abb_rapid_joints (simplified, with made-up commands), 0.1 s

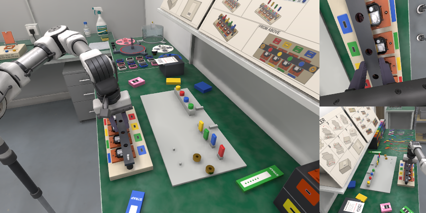R joints -58 100 81 132 84 89 16, 616 -54 61, 13 1 -99, -99 1 -13, 28. Torso joints 573. Base. Camera 601 -566 506, 23 77 -59, 95 -30 -2
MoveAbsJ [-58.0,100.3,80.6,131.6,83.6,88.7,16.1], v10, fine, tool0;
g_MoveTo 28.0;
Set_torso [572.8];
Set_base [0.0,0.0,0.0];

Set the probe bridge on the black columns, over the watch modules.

MoveAbsJ [-58.0,100.3,80.8,131.5,83.6,88.7,16.1], v10, fine, tool0;
g_MoveTo 38.0;
